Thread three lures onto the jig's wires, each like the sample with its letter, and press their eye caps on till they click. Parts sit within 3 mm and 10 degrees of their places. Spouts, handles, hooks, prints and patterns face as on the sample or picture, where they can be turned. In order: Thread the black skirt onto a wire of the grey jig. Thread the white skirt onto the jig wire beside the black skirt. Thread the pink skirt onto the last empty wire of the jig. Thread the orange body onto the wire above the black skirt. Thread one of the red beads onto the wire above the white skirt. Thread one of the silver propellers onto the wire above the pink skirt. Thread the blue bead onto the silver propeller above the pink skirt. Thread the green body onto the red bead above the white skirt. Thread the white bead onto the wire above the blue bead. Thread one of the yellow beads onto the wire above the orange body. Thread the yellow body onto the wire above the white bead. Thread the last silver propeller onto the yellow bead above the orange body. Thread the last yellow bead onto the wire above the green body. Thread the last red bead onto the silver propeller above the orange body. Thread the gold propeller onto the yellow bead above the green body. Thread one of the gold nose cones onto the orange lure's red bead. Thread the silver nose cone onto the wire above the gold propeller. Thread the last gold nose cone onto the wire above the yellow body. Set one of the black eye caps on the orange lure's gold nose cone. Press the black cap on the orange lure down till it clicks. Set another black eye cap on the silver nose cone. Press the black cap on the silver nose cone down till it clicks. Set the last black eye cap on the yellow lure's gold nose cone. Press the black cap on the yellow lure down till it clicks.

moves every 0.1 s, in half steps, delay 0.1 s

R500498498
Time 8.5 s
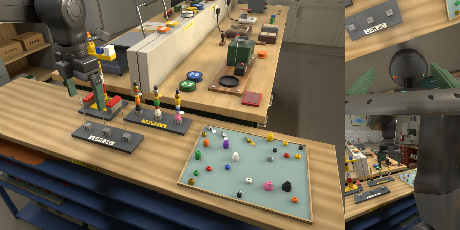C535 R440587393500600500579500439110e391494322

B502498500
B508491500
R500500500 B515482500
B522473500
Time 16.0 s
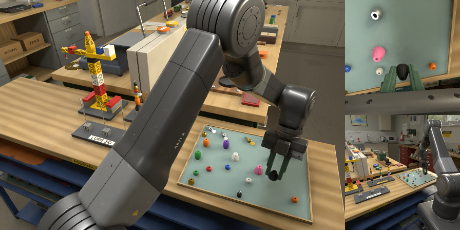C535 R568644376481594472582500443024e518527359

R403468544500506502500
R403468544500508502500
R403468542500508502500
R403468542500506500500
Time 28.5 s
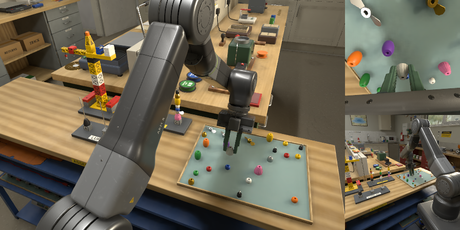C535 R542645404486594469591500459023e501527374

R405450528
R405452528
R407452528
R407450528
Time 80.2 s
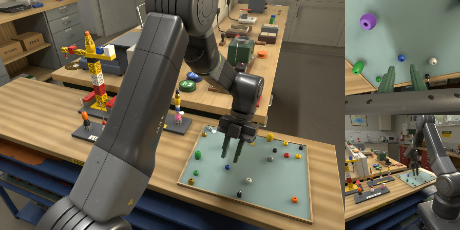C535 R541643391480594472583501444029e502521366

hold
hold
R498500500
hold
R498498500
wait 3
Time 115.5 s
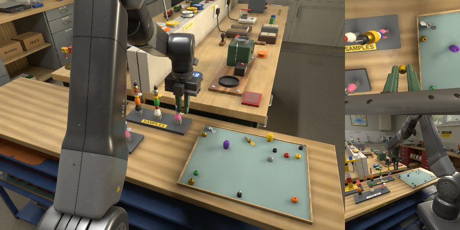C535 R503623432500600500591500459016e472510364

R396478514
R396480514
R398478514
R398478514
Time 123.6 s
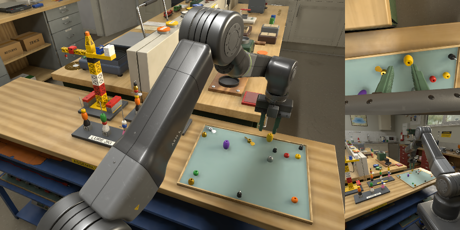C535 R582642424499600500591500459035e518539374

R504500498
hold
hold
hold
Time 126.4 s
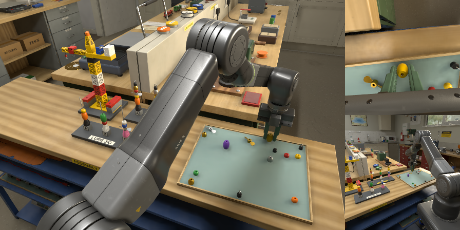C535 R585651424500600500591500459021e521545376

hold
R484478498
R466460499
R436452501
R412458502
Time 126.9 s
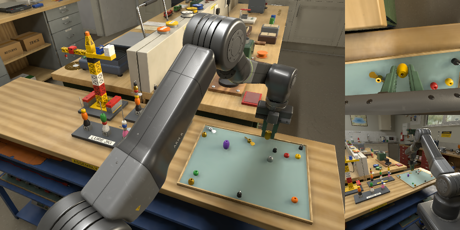C535 R581647424500600500591500459021e518541375

R400460504
R398464504
R398464502
R398464502
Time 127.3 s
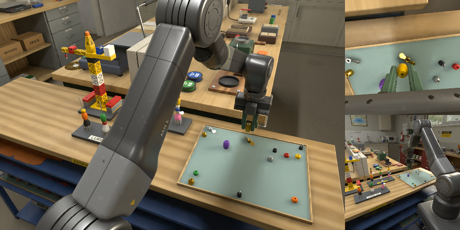C535 R563639424500600500591500459021e504527372

R398464502
R398466502
R398464502
R398464502
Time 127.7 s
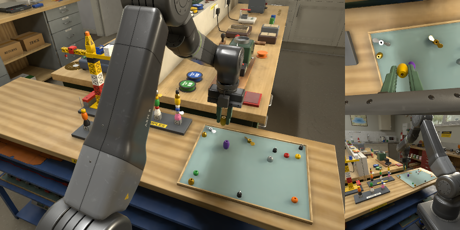C535 R538631425500600500591500459021e490517367

R398464502
R398466502
R398466502
R398464502
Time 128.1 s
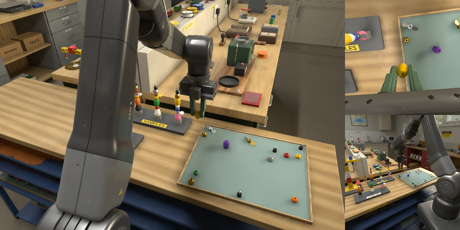C535 R515623426500600500591500459021e477509362

R398464502
R400466502
R400466502
R398466500
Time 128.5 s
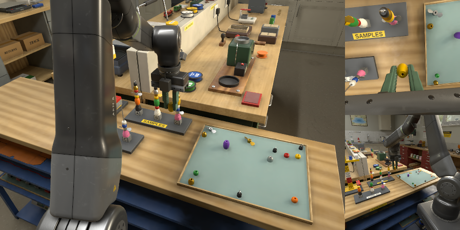C535 R493616427500600500591500459021e466504355

R396468502
R398472502
R400480502
R408486502
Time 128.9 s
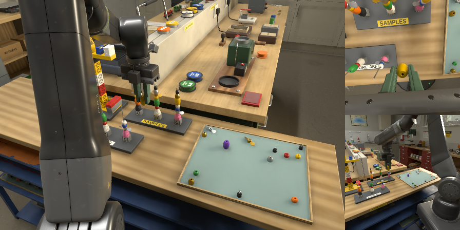C535 R470609427500600499591499459021e457501350

R430494502
R454500499
R478502498
hold
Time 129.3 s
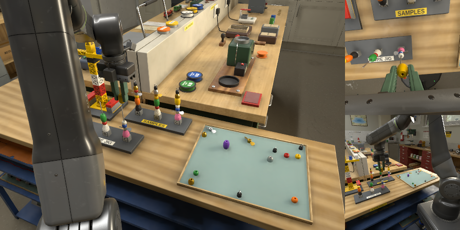C535 R454608428500600500591500459021e451501349

hold
hold
R500498498
R502498496
hold
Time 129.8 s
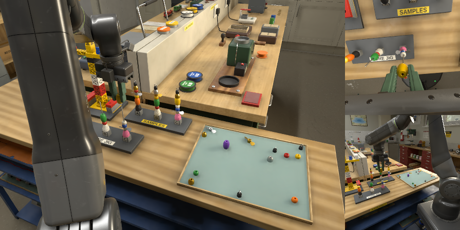C535 R453608428500600500591500459021e451501349

hold
hold
R502510498
R502522498
R502526498
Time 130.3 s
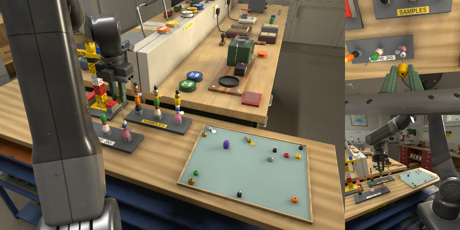C535 R453609428500600500591500459021e451501349

R502528498
R500546498
R500562498
R500558498
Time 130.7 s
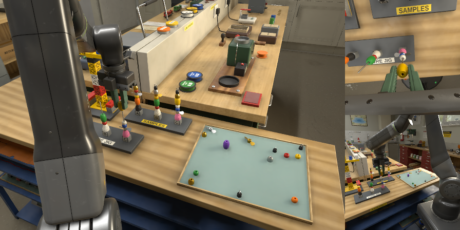C535 R453617428500600499591500459021e450503353

R502542498500500500510
R502522498500500500509
hold
hold
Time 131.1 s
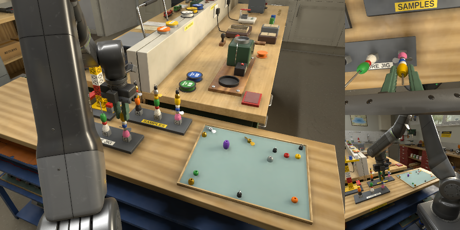C535 R453626428500600499591500459021e449506359

R500498498
hold
hold
hold
R500472498
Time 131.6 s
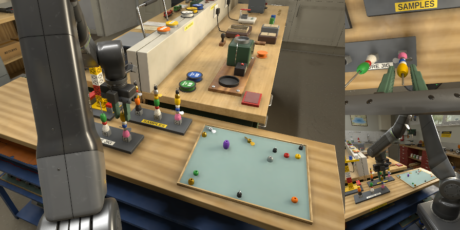C535 R453626428500600499591500459030e449506359

R500440498
R502414496
R508402498
R526402501500494500500
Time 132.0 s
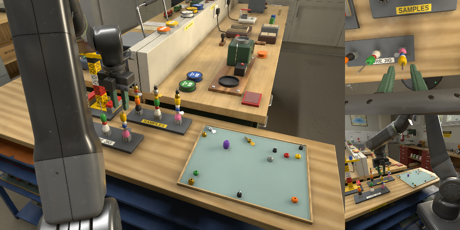C535 R453612428500600499591500459030e451503352

R548414505500488500490
R574446510500478500500
R594478514500468500500
R602498516500464500500
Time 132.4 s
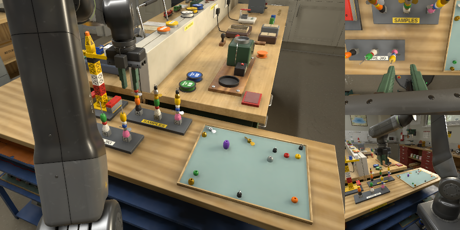C535 R466597430500600500596500472030e455500346

R600504514500462500500
R598512514500462498500
R598522514502464498500
R594534512502464500500
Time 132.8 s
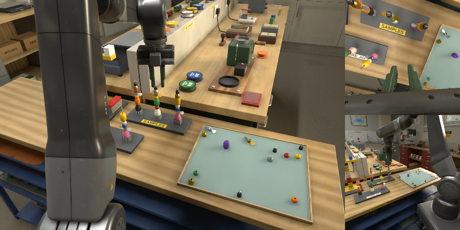C535 R488599434500600499600500500020e463502352

R590542512500462500500
R584550512500462498500
R578558510502462498500
R572568508502462498500
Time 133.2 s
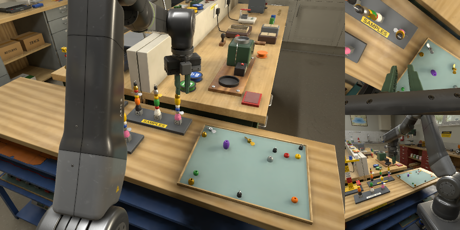C535 R508609437500600499596501528020e472508361

R566572509502464500500
R560576509500464500500
R558580507500464498500
R554580507502468498500
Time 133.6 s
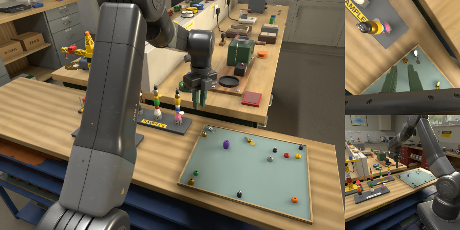C535 R522626439499600499584501554020e481517371

R550576505502476500500
R540558503500486500500
R526538501
R512516500
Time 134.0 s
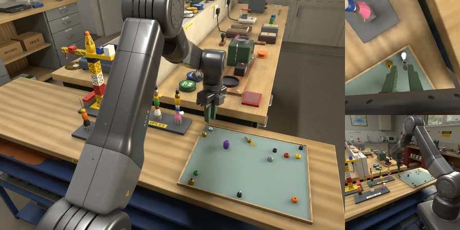C535 R532641441500600499575501566020e489527379

hold
R500498498
hold
R498504498
R498524498
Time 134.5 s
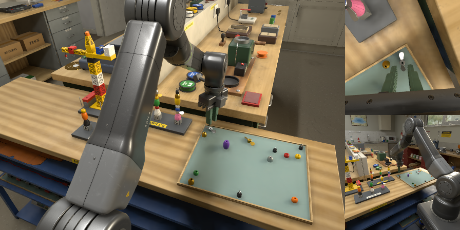C535 R533643441500600500575500566020e490528381

R500546496502498500500
R500544496
R500530496
R498514498
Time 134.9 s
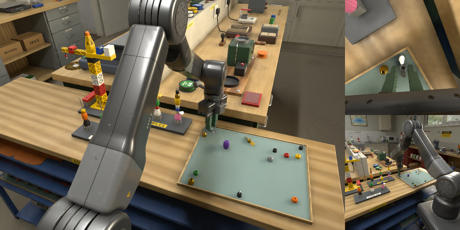C535 R533651441500600500574500567020e492532383

hold
hold
R500498498500500500490
hold
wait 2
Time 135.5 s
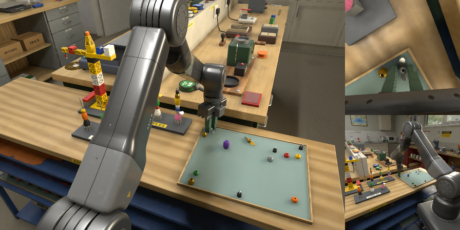C535 R533653441500600500574500567020e492533384

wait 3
R500498498500500500496
R500498498500500500504
hold
hold
R500472498
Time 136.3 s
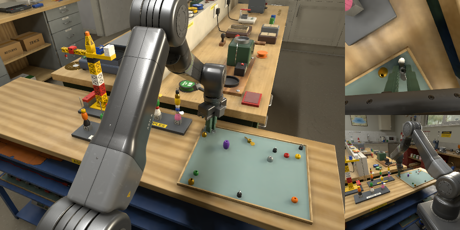C535 R533653441500600500574500567013e492533384

R496442496
R474420489500498500500
R450414481500496500500
R433414475500492500500
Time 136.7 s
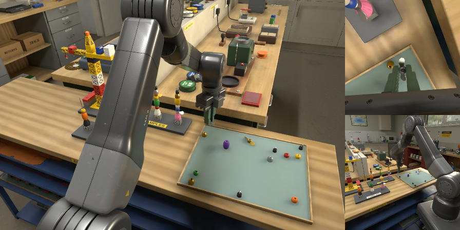C535 R529640439500600500574500568013e489527379

R425422474500490500500
R423426472498490500500
R421426472498490500500
R415430476500488502500
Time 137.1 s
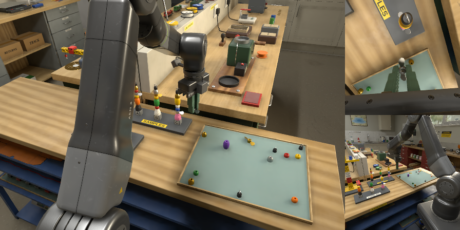C535 R513623434501600500569499573013e478513367

R412438480500488502500
R406450488500490500500
R398460496500490500500
R394474504500488502500
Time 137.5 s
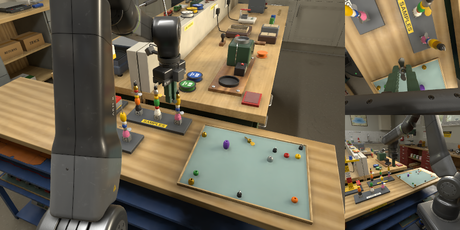C535 R493610430501600500562499578013e467505356

R392484512500488502500
R392494518500490500500
R392500522500490500500
R392504522500488502500
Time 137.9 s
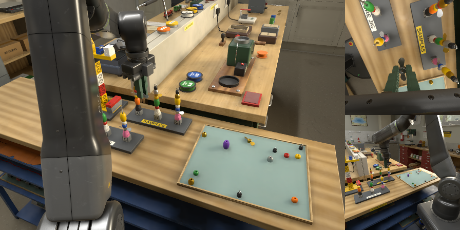C535 R469607434501600500555499583013e458503353

R392504522500488502500
R394502522500490502500
R394502522500490502500
R394502522500490500500
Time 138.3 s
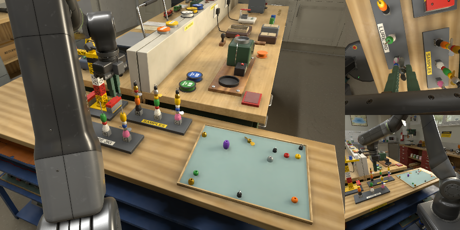C535 R445608439500600500548500588013e448505357

R394502522502490500500
R396502522502490502500
R404502520500492502500
R428502516
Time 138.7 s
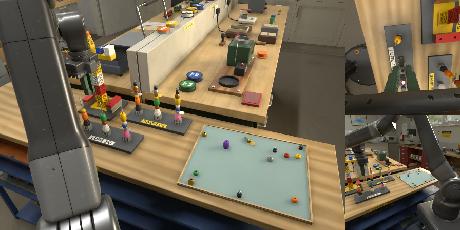C535 R421609444500600500541500591013e438510361

R454500509
R478498502
hold
hold
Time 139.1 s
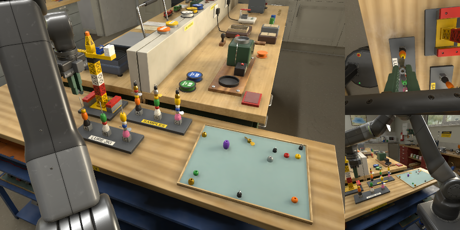C535 R412609446500600500540500592013e432513364

hold
hold
R502510498
R502522498
R502524498
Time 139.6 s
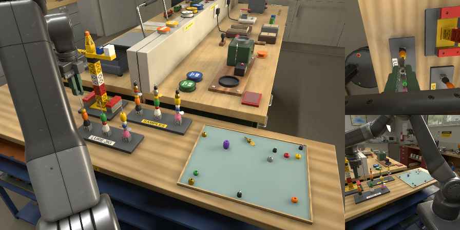C535 R412611446500600500540500592013e432513364

R500524498
R500540498
R500556498
R502554498
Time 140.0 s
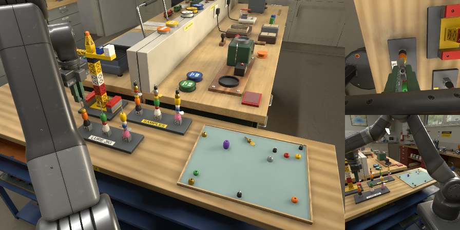C535 R412619446500600500540500592013e431515367

R502538498500500500510
R502518498500500500508
R500504498
hold
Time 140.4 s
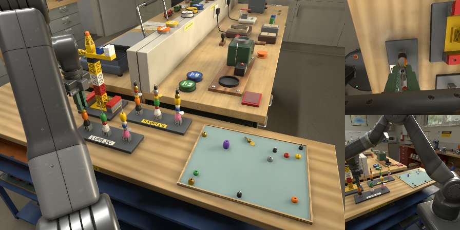C535 R412627446500600500540500592013e430518370

hold
hold
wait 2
R502472498
R504444498502500500508
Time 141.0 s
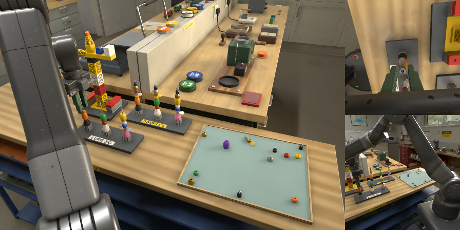C535 R412627446500600500540500592021e430518370

R516426494
R534428489
R566452483500504500500
R593482476498506500500
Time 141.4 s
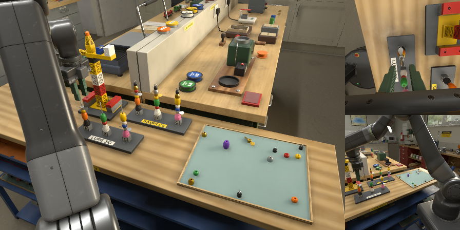C535 R416613445500600501540499592029e434512364

R603496474500508500500
R605500472500508500500
R605500472500510500500
R603500472500510500500
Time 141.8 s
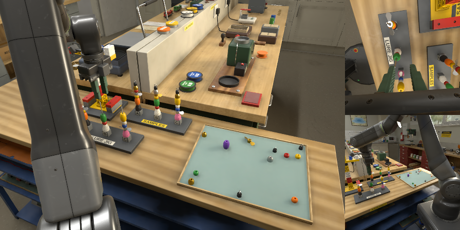C535 R438611440500600500545500589029e444507359

R603502472500508498500
R603504472500508498500
R603508472500510500500
R603508474500510500500
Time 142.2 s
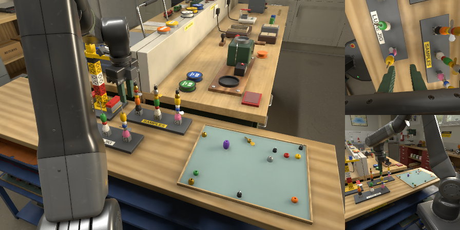C535 R461612435500600500551500586029e453504356

R603510474500508498500
R603514472500508498500
R603516472500510498500
R603518472500510500500
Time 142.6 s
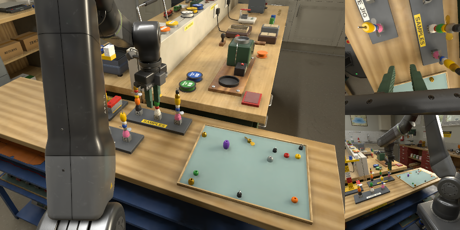C535 R481614430500600500557500582029e462504355

R601520472500508500500
R601522472500508498500
R601524474500510498500
R599524474500510500500
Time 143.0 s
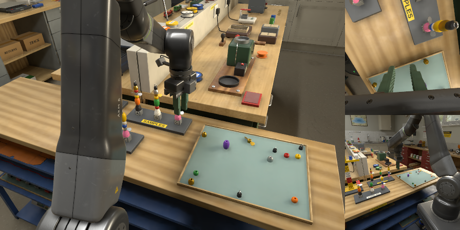C535 R507619424500600500563500578029e472506357

R599522472500508500500
R599522472500508498500
R599524474500510498500
R601524474500510498500
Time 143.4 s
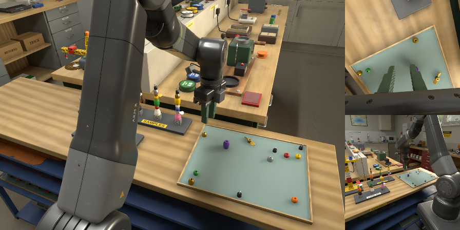C535 R529625418499600500568500573029e484510360

R601524474500508498500
R599524474500508500500
R599524474500510500500
R599524472500510498500
